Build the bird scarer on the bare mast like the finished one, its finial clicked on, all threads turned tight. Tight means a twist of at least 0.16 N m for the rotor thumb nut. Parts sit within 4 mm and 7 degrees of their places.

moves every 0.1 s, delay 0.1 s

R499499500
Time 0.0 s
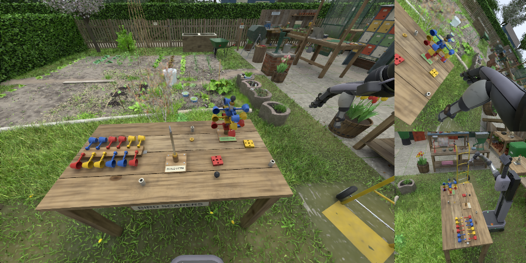C543 R590554327500600500500500600081t513490603i518589604m503590605r489590602e601555246 E500543

hold
Ri501500500r500491501
Rm501500500r500464495
Ri502500500m502500500r502446473
Rr502456456
Rr502479460
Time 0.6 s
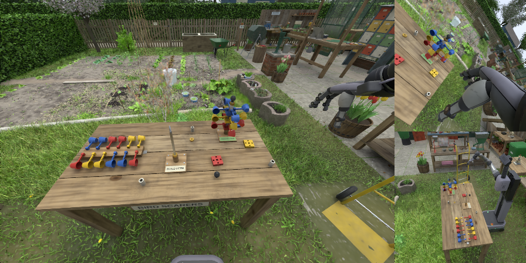C543 R590554328500600500500500600081t513490603i519589604m505590605r490544589e601555247 E500543

hold
hold
Rr500500497
hold
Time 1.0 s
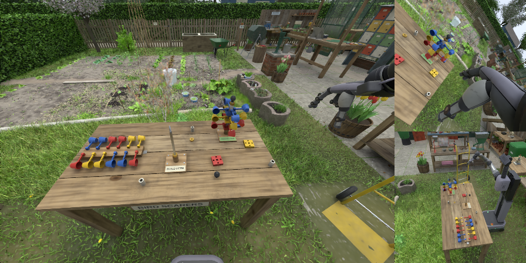C543 R590554328500600500500500600081t513489603i520589604m505590605r491534556e601555247 E500543

R497499501500501500500
R496498503501503501500
R494497505502505502500
R491495508503507503500
R489494511504509504500
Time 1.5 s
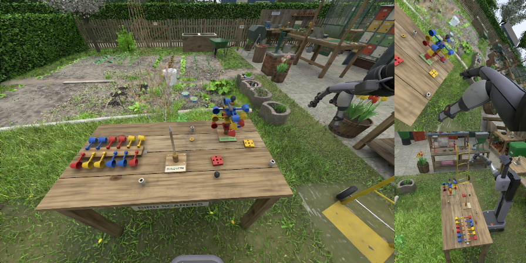C543 R590553329499600501503499600081t513489603i520589604m505590605r491534556e601555247 E500543

R486492514506511505500
R483491517507512506500
R480489520509514508500
R477487523510515509500
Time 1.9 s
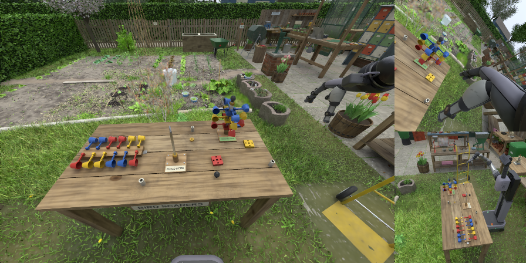C543 R586551333494600508515493599081t513489603i520589604m505590605r491534556e600553249 E500543

R473485527512516511500e494493512
R470483530515517513500e494494513
R466481534518517515500
R462478537521516517500
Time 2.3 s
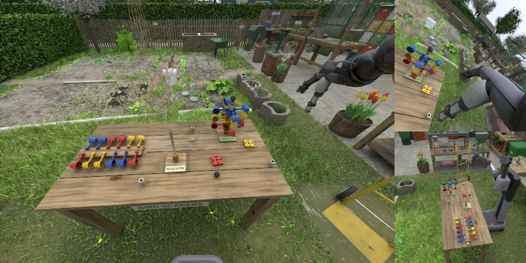C543 R577546342485596522533484593081t513489603i520589604m505590605r491534556e598550252 E500543

R457473541525513518500
R450467545530510520500
R443462547534504520500
R436459544537496519500e486488519
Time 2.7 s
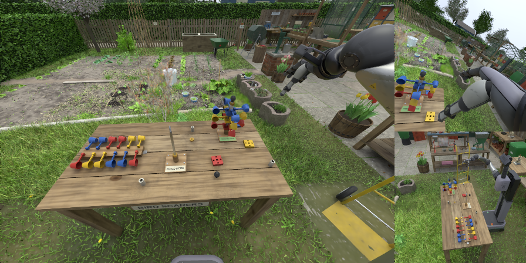C543 R562536358471579554552466578081t513489603i520589604m505590605r491534556e594547258 E500543

R430459537537487516500e485487517
R424463527536479513500e485487515
R417469515532471509500e485488515
R411480502527464505500e484488514
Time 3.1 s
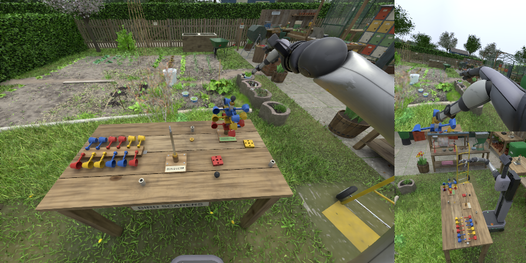C543 R543524369453552572548447570081t513489603i520589604m505590605r491534556e590543263 E500543

R406494489521458501500e484488514
R404511476513453498500e483488513
R405528463504449494500e482488514
R411545452494446489500e480488514
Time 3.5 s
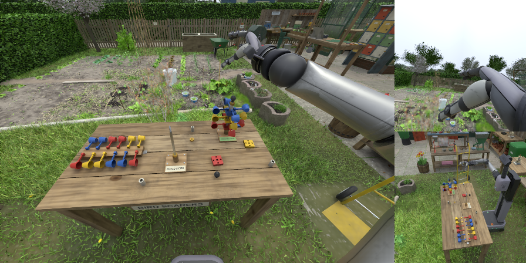C543 R513522366424536554518432571081t513489603i520589604m505590605r491534556e584539268 E500543

R422560444482447485500e478487514
R439570441470452480500e476486513
R458572445461461475500e475485512
R477568454457474471500e475486511
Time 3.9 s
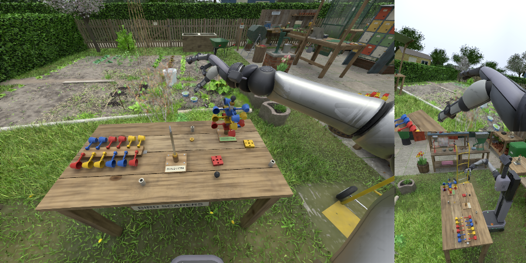C543 R489540348415553500467447578081t513489603i520589604m505590605r491534556e577535272 E500543

R492561466456487468500e475486510
R502553477457500466500e476488509
R509545487460510465500e476488509
R515538495464519464500e477489508
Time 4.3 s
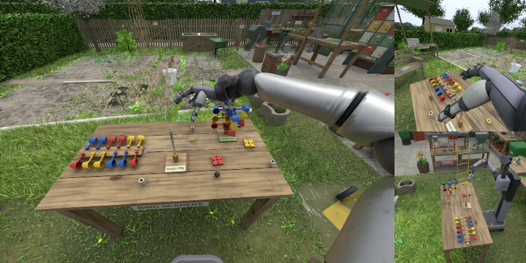C543 R487560336438567459445500584081t513489603i520589604m505590605r491534556e570531275 E500543

R519532502469526464500e477490507
R523527507474532464500e478491506
R526522511480536465500e478491505
R529517514485540466500e479492504
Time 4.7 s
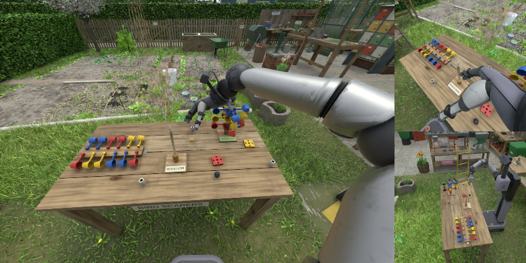C543 R493570336453572450477545586081t513489603i520589604m505590605r491534556e563528277 E500543

R531513516490542468500e479492504
R532507518495543470500e480493503
R532502519500543471500e481494503
R532497519504542473500e482495503
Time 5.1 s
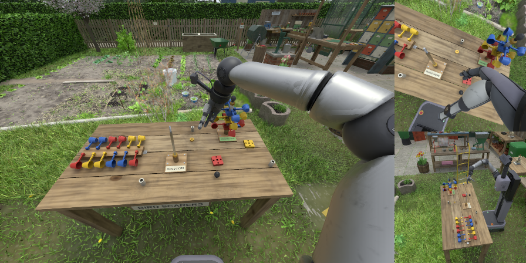C543 R504575341459582460532554578081t513489603i520589604m505590605r491534556e557526278 E500543

R531493518508541475500e483495502
R529490516511539478500e484496501
R527487515513536480500e485496501
R524485513514533482500e486497501
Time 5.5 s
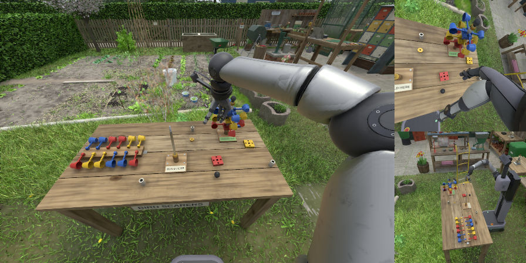C543 R514574348470594483574535558081t513489603i520589604m505590605r491534556e552524279 E500543

R522483512515530484500e487497501
R519483510514527486500e488497501
R517483508514523488500e490498501
R514485506513520490500e492498501
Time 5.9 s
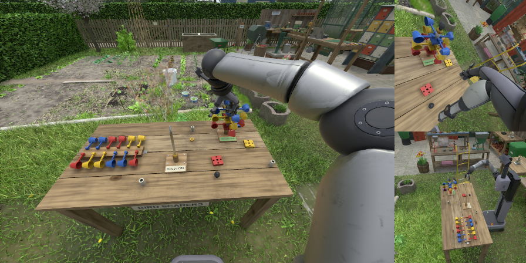C543 R521569352484599505593513534081t513489603i520589604m505590605r491534556e549524279 E500543

R511487504511516492500e494499500
R508489503509512494500e495499500
R505492502506508496500
R503495501504505497500
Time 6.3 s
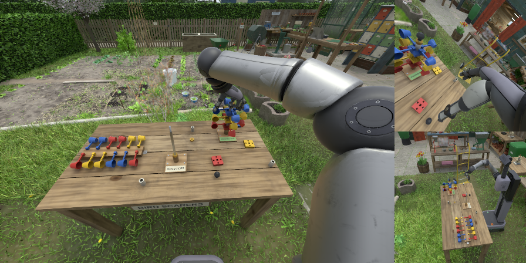C543 R526565355495598519598501517081t513489603i520589604m505590605r491534556e547523279 E500543

hold
hold
hold
R499499499
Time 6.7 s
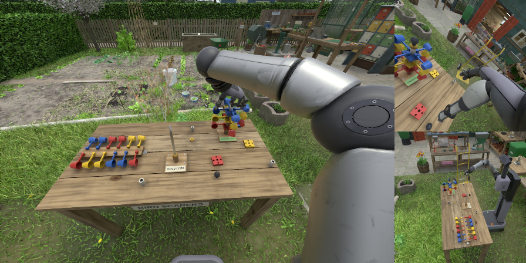C543 R526564355497598520599500515081t513489603i520589604m505590605r491534556e546523279 E500543

hold
hold
hold
hold
R498499498
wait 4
E493502
E471507
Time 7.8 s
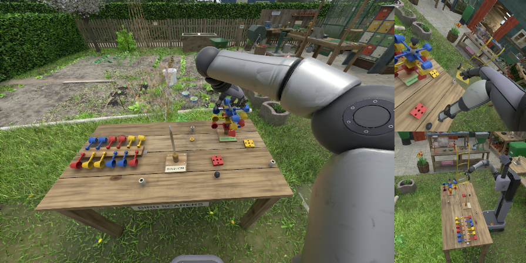C543 R526564355497598520599500515081t513489603i520589604m505590605r491534556e546523279 E500543

E438514
E409520
E394523
E400522
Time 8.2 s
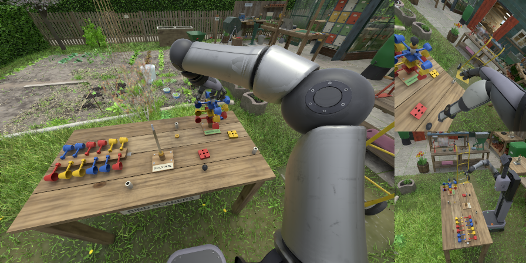C546 R493563359492598519592500539081t513489603i520589604m505590605r491534556e531522291 E485546

E427516
hold
hold
hold
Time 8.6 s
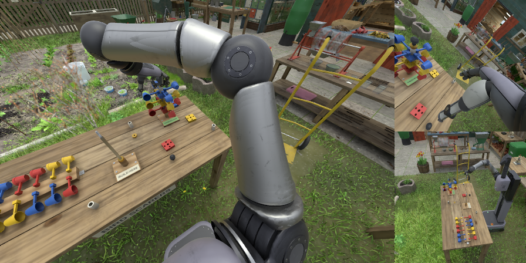C550 R454561353487598516576500565081t513489603i520589604m505590605r491534556e511520300 E468550

hold
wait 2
R499500499t500501500i500499500m500499500
R499506499t500505501i500495501m500495500
R500516499i500495501
